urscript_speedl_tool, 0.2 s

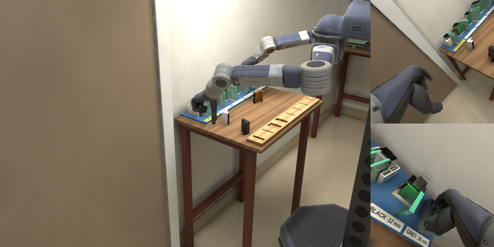R 318 796 2029, 13 97 18, -77 -2 63, 22, tips 15 20 124, 14 71 124, 7 43 74, -10 41 65, -21 39 59. L 60 700 1380, 0 100 0, 56 0 -83, 43, tips 15 -7 125, 15 -86 125, 6 -43 74, -10 -40 66, -21 -39 59. Base. Camera 880, -2 46 89, 100 3 0

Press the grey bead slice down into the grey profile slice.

speedl(in_tool([0.000, 0.000, 0.000, 0.00, 0.00, 0.00]), a=5) # right
rq_move(189) # right
set_thumb([0.000, 0.000, 0.000]) # right
set_index([0.005, 0.007, 0.001]) # right
set_middle([0.000, 0.000, 0.000]) # right
set_ring([0.000, 0.000, 0.000]) # right
set_little([0.000, 0.000, 0.000]) # right
speedl(in_tool([0.000, 0.000, 0.000, 0.00, 0.00, 0.00]), a=5) # left
rq_move(140) # left
set_thumb([0.000, 0.000, 0.000]) # left
set_index([0.000, 0.000, 0.000]) # left
set_middle([0.000, 0.000, 0.000]) # left
set_ring([0.000, 0.000, 0.000]) # left
set_little([0.000, 0.000, 0.000]) # left
set_base([0.000, 0.000, 0.00])
